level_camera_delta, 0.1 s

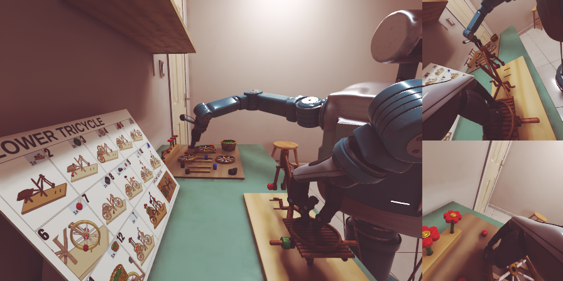R -97 282 984, -32 95 4, 15 1 99, 5, tips 15 33 124, 16 62 126, 7 44 69. L 177 229 307, 0 100 0, 49 0 -87, 0, tips 15 -37 124, 16 -56 125, 6 -44 74. Base. Camera 1121, 0 25 97, 100 1 0

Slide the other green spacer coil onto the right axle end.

R504480499500493497495t500506499i501494499m500500498 L500505499500500500501t500501500i499496501m500500499 B500500500
